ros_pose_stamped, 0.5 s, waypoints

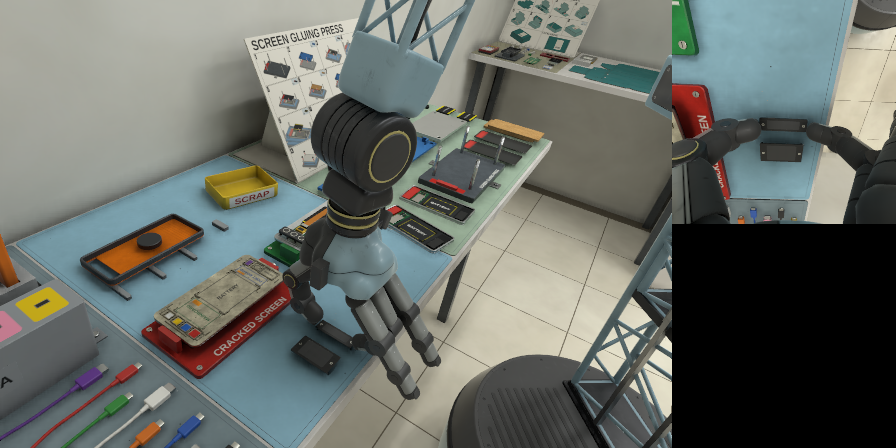R 662 125 819, 0 0 -100, -77 64 0, 52, tips 0 -39 162, 30 125 157, 0 36 163, -30 125 157. Camera 740 553 1285, -12 -82 -56, -99 8 10
pose: {position: {x: 0.6617, y: 0.1254, z: 0.8192}, orientation: {x: -0.426, y: 0.905, z: 0.001, w: 0.001}}
gripper: {position: 0.0515}
thumb: {thumb_x: 0.0000, thumb_y: -0.0386, thumb_z: 0.1616}
index: {index_x: 0.0303, index_y: 0.1248, index_z: 0.1567}
middle: {middle_x: 0.0000, middle_y: 0.0362, middle_z: 0.1633}
ring: {ring_x: -0.0303, ring_y: 0.1248, ring_z: 0.1569}

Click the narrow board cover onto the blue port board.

pose: {position: {x: 0.6618, y: 0.1254, z: 0.8156}, orientation: {x: -0.431, y: 0.903, z: -0.002, w: 0.000}}
gripper: {position: 0.0470}
thumb: {thumb_x: 0.0000, thumb_y: -0.0351, thumb_z: 0.1584}
index: {index_x: 0.0303, index_y: 0.1245, index_z: 0.1572}
middle: {middle_x: 0.0000, middle_y: 0.0333, middle_z: 0.1608}
ring: {ring_x: -0.0303, ring_y: 0.1240, ring_z: 0.1574}
